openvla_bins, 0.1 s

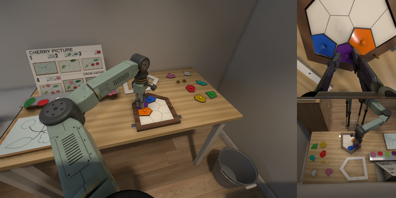R -39 19 728, 0 75 66, -39 61 -69, 32. Base. Camera 530, 0 -75 -66

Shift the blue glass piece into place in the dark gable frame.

128 123 123 128 128 128 68 128 128 128
